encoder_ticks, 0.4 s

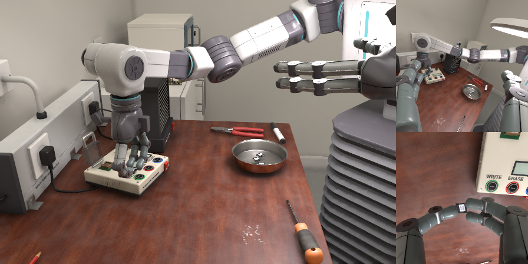R joints 76 25 -38 54 -134 103 -24, 731 -270 97, 0 1 -100, -82 -57 -1, 11, tips 0 -15 129, 12 13 130, -12 13 131. L joints 58 25 -13 100 119 -84 59, 589 69 384, -19 -98 -7, -97 17 20, 126, tips 0 75 145, 12 -74 147, -12 -74 147. Torso joints 180. Camera 1053 354 508, -57 -71 -42, -78 63 -1
2911,2335,1618,2657,526,3223,1780,11,0,-15,129,12,13,130,-12,13,131,2705,2336,1899,3191,3404,1092,2724,126,0,75,145,12,-74,147,-12,-74,147,180

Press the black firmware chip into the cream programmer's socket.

2900,2430,1638,2649,549,3219,1750,0,0,-11,127,12,9,128,-12,9,129,2704,2336,1899,3190,3404,1092,2722,126,0,75,145,12,-74,147,-12,-74,147,181
